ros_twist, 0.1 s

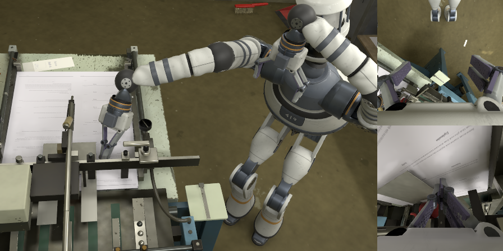R 643 -350 838, 53 12 -84, -22 97 0, 0. L 278 -35 1068, 0 0 -100, 0 100 0, 120. Camera 1240 228 1863, -61 -33 -72, -58 80 13

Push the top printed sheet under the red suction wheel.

right_twist: {linear: {x: 0.000, y: 0.000, z: 0.000}, angular: {x: 0.00, y: 0.00, z: 0.00}}
right_gripper: {position: 0.000}
left_twist: {linear: {x: 0.000, y: 0.000, z: 0.000}, angular: {x: 0.00, y: 0.00, z: 0.00}}
left_gripper: {position: 0.120}
